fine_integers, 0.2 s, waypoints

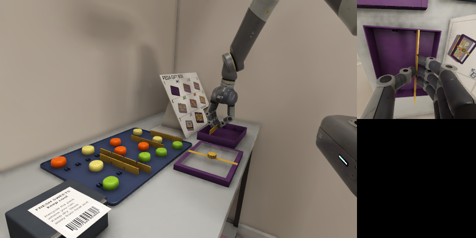R 443 -425 884, 11 -7 -99, 98 -17 12, 0, tips 0 -12 175, 30 9 178, 0 9 178, -30 9 178. Base. Camera 328 464 1156, 32 -90 -29, -94 -35 6
44320,-42493,88408,23128,19367,573,0,0,-1157,17519,3034,925,17796,0,933,17790,-3034,940,17792,0,0,0

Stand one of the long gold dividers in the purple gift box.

44348,-42375,87957,23260,19446,888,5,0,-131,17048,3034,437,17580,0,447,17574,-3034,453,17576,30,0,9
